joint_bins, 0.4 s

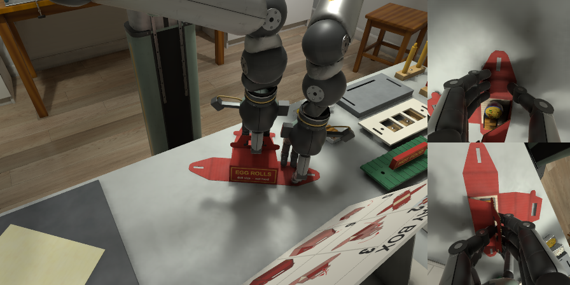R joints 97 18 -109 94 -68 17 22, 486 -36 81, -17 12 -98, -79 57 21, 0, tips 0 -13 142, 23 0 146, 0 0 145, -23 0 145. L joints 94 7 -119 74 -62 16 -57, 559 28 20, -8 -4 -100, 81 -59 -4, 29, tips 0 24 145, 23 -23 146, 0 -23 147, -23 -23 147. Torso joints 705. Base. Camera 921 -387 577, -65 36 -67, 51 86 -2

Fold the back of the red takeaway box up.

132 125 126 130 125 121 131 0 128 116 133 128 139 134 128 133 130 128 136 132 128 128 128 128 128 128 128 68 128 128 128 128 127 128 128 128 128 128 128 128 128 128 128 128
